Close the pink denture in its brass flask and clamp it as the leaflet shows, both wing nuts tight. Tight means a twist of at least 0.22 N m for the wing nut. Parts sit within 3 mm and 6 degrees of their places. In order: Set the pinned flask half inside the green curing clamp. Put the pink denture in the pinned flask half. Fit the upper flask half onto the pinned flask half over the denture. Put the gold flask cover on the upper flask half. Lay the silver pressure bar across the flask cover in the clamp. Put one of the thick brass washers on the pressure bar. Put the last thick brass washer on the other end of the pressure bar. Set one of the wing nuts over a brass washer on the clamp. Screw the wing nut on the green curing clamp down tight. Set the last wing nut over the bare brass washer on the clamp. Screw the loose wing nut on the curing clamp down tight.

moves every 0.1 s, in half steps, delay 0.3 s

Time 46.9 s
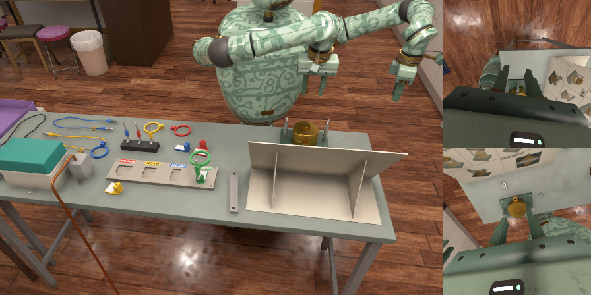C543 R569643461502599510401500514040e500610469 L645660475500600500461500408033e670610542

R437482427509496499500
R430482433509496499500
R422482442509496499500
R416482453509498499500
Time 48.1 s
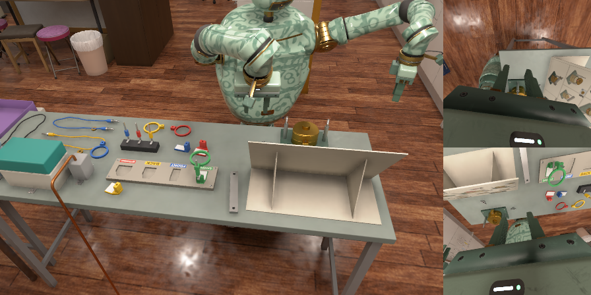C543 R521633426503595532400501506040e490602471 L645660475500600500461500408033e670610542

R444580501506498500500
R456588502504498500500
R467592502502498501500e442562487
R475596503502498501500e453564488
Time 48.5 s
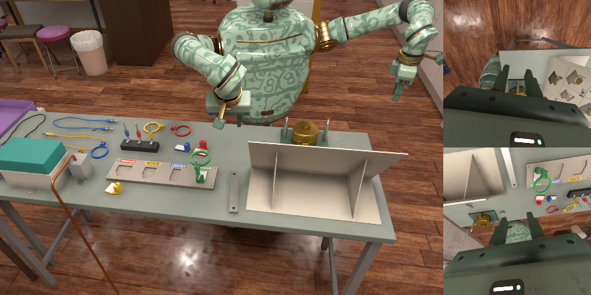C543 R504646425502593537400500504040e473605469 L645660475500600500461500408033e670610542

R482600501
R489600500
R496598500
R499598502
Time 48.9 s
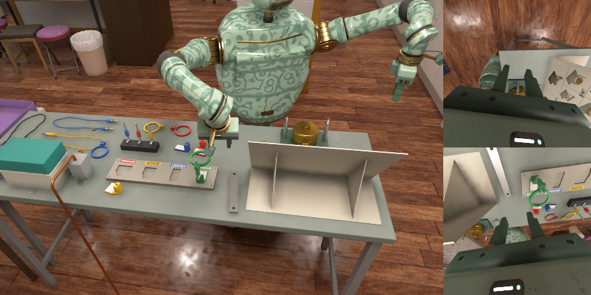C543 R497666425501592539400500503040e461618467 L645660475500600500461500408033e670610542

R508600501
R518596499
R528584496
R536570495
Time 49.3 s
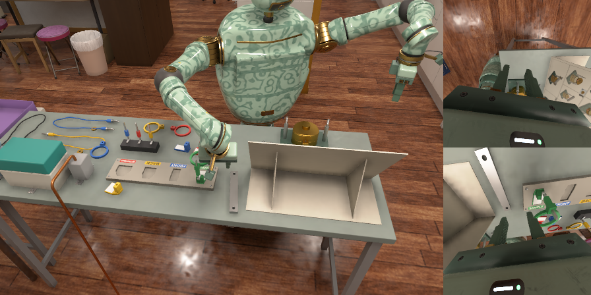C543 R496688425501592539400500503040e457631465 L645660475500600500461500408033e670610542

R536552495
R530532495
R519518497
hold
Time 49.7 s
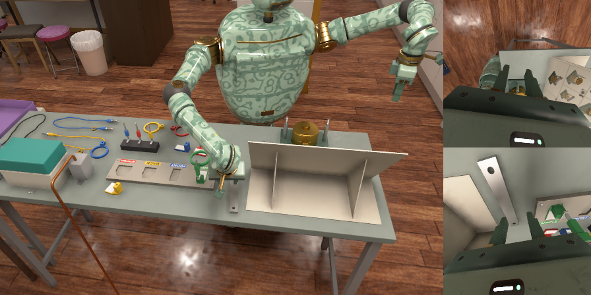C543 R503706424501592540400500503040e462642463 L645660475500600500461500408033e670610542

hold
hold
hold
hold
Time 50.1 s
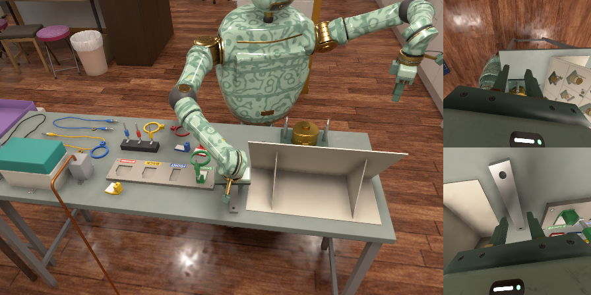C543 R506709424502592539400500503040e466645462 L645660475500600500461500408033e670610542

R503506499498500499500
R505516498497502501500
R504522500
R502522501
R500518500
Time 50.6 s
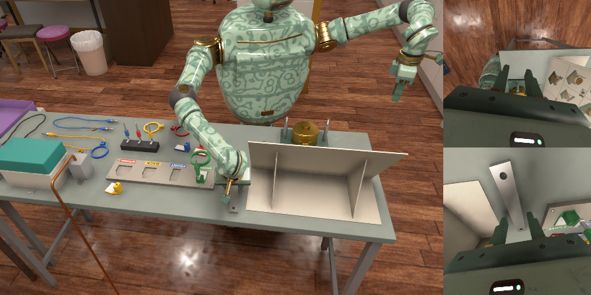C543 R507710423502592539400500504040e466645462 L645660475500600500461500408033e670610542

R500510500
R500504500498500499500
hold
hold
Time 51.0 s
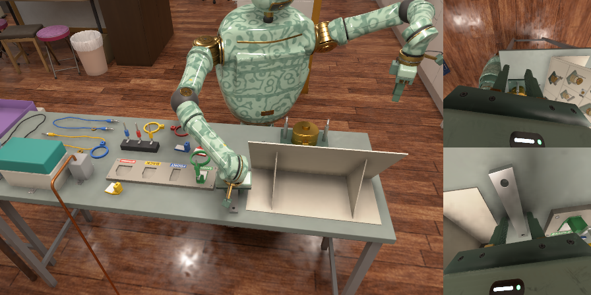C543 R507715423502592538400500504040e467648462 L645660475500600500461500408033e670610542

R499498502500500500460
hold
hold
hold
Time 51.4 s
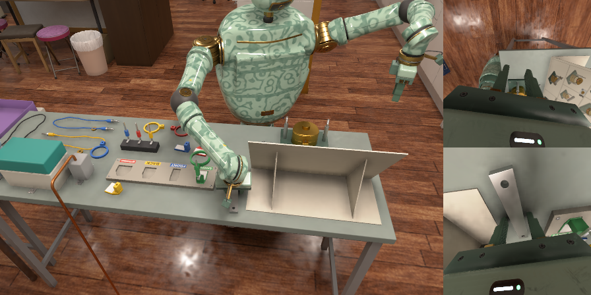C543 R507715423502593538400500504040e467648462 L645660475500600500461500408033e670610542

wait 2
R495484502
R488466504
R474440505
R465420507
R465404507
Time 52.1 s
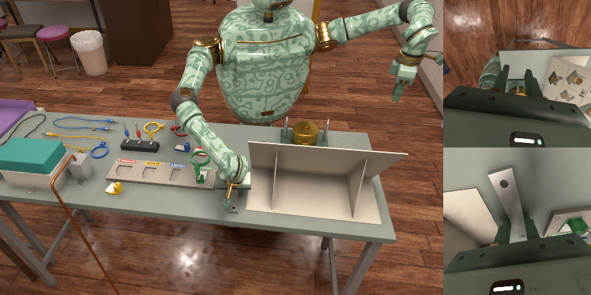C543 R507714423502593538400500504028e466648462 L645660475500600500461500408033e670610542

R471400508
R484398513
R497400524503498499500
R509420553503492499500
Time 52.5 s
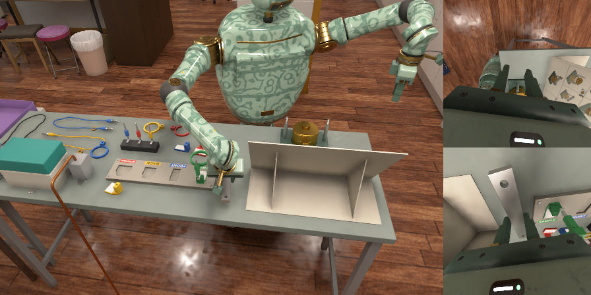C543 R500699424502593537400500504028e459639464 L645660475500600500461500408033e670610542

R520444579500484500500
R527464593500478500500
R530478596503474499500
R534486596503468499500
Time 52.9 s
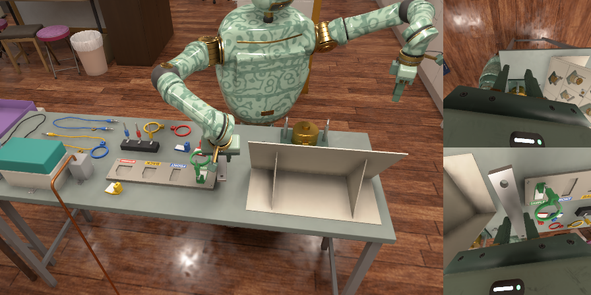C543 R499680430501593538400500502028e453628467 L645660475500600500461500408033e670610542

R538490593503464499500
R543492591502460501500
R548494584502458501500
R553494577503456499500
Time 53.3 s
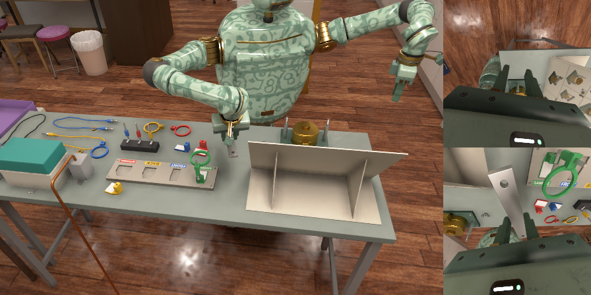C543 R505675450494593537402500482028e447625470 L645660475500600500461500408033e670610542

R558494571503454499500e561498477
R565496563502452501500
R573496555500452500500
R580494548501452498500
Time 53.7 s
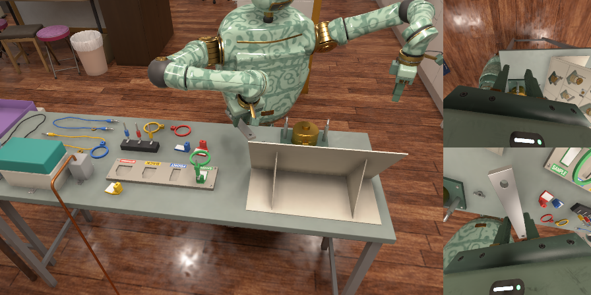C543 R515675468482593533412500453028e454624468 L645660475500600500461500408033e670610542

R584496538503454499500
R589496530503456499500
R594496523500458500500
R596498518500460500500
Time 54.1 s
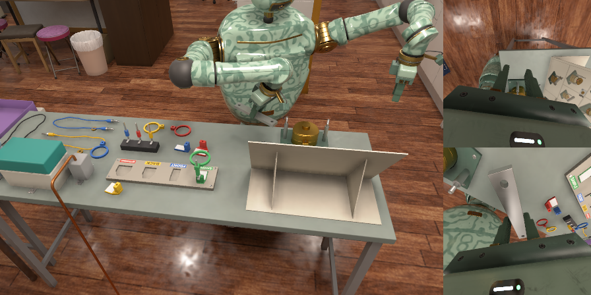C543 R530674480472593525434500425028e472622463 L645660475500600500461500408033e670610542

R601502513501464498500
R603506507501468498500
R600510504499472497500
R589518504498478499500
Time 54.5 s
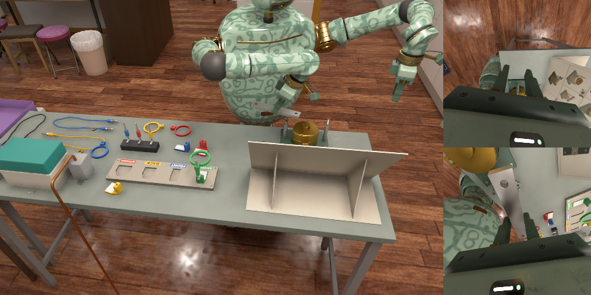C543 R549674485464592516460500408028e497618465 L645660475500600500461500408033e670610542

R575524502498486499500
R551524501501492498500
R530520499501496498500
R515510500
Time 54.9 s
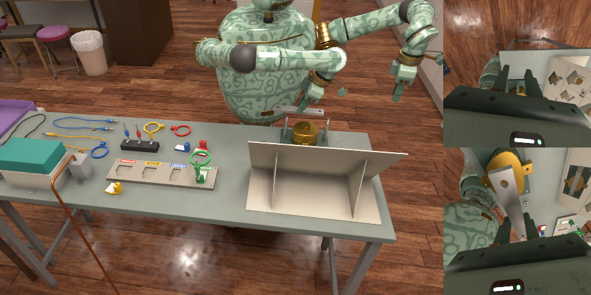C543 R570677486462592508480500402028e518617473 L645660475500600500461500408033e670610542

R506502502
hold
hold
hold
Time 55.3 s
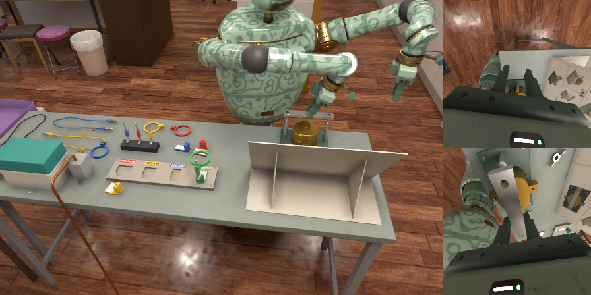C543 R577682486463592507484501401028e526620477 L645660475500600500461500408033e670610542

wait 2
R499498502
R499500502
R499502502498498499500
R498504504
R498506504
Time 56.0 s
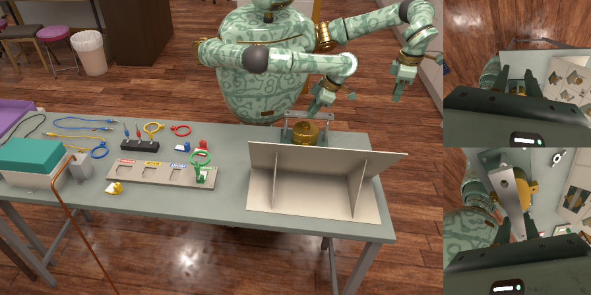C543 R578682486463593507484501401028e526621477 L645660475500600500461500408033e670610542

R499508502
R500508500
R499506502
R499506502
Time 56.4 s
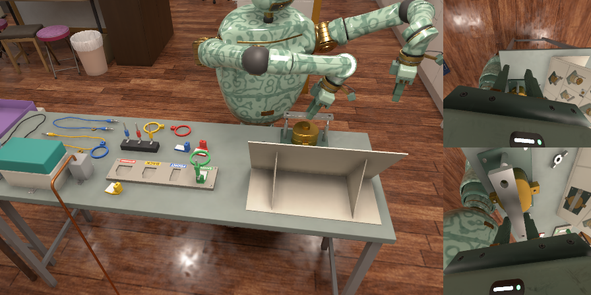C543 R577684487463593506485500401028e526621477 L645660475500600500461500408033e670610542

R499508502
R500508500
R500508500
R499506502
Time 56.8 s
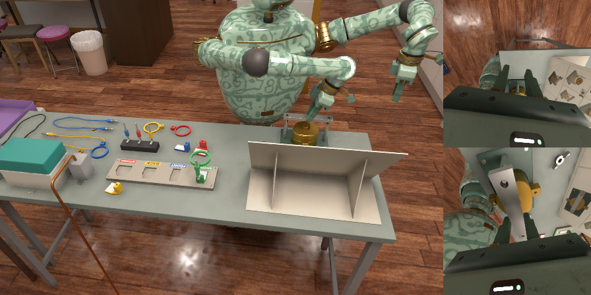C543 R577686487463593506484500401028e526623476 L645660475500600500461500408033e670610542

R499506502e499510497
R499508502e502516496
R499508502e501510498
R499506502
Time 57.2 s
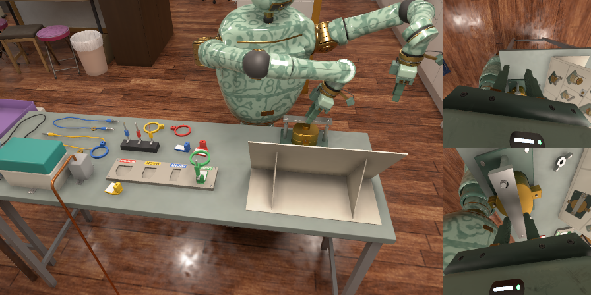C543 R578688487463593506484500401028e526624476 L645660475500600500461500408033e670610542

R499506502
R499508502
R500506500
R500504500
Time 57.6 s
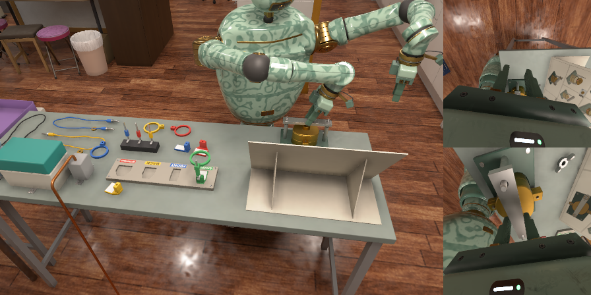C543 R578691487463593506484500401028e526627476 L645660475500600500461500408033e670610542

R499502502
R499500502
R497498501499500502500
hold
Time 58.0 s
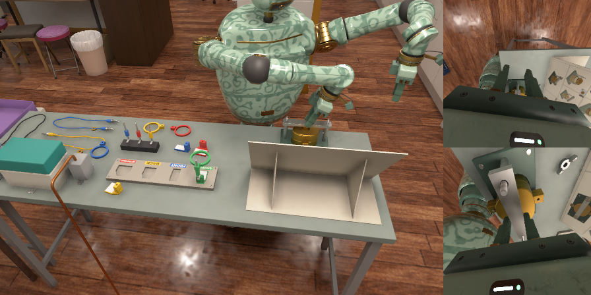C543 R578693487463593506484500401028e527628475 L645660475500600500461500408033e670610542

hold
R499502502500500500510
hold
hold
hold
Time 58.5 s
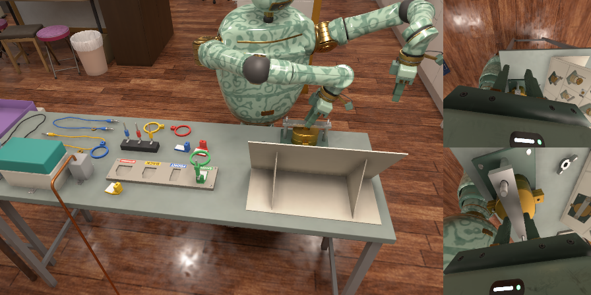C543 R578693487463593506484500401028e527628475 L645660475500600500461500408033e670610542

R498494499
R498478499
R492458499
R467440491498502499500
R437434481499504497500
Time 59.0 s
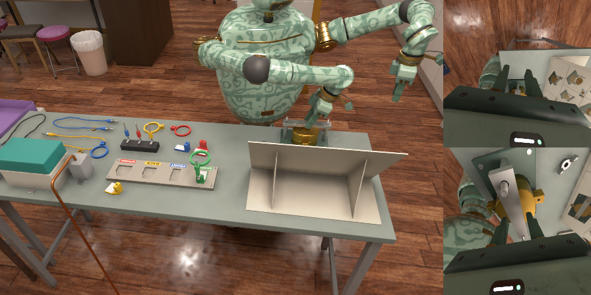C543 R577693487463593506484500401038e527628475 L645660475500600500461500408033e670610542

R409446470501506498500
R393464465501506498500
R387478465502508496500
R382486465500508496500e374494470
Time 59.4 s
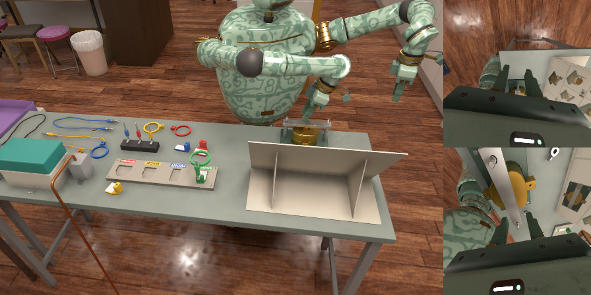C543 R571682484464593505483499401038e519620473 L645660475500600500461500408033e670610542

R382492467499508497500e373500483
R382496467499508497500
R381500469500510496500
R382504472500510496500
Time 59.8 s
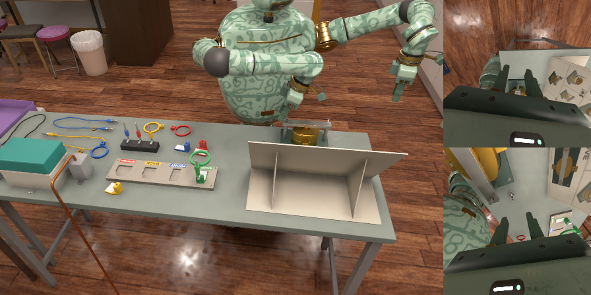C543 R547676476468594507478499402038e493616465 L645660475500600500461500408033e670610542

R379504473499510497500
R381504475499510497500
R381504480500510496500
R378506481500510496500
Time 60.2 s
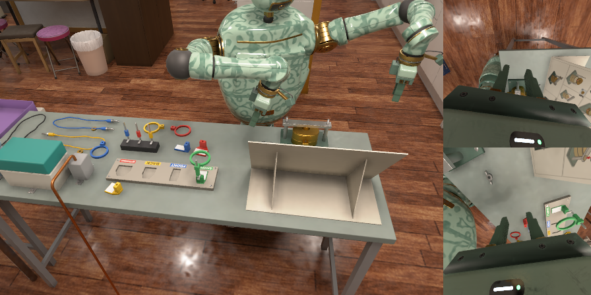C543 R522676469472596508471499404038e465616466 L645660475500600500461500408033e670610542

R379506483498512495500
R380506486498512495500
R379504490498512495500
R380504492498512495500
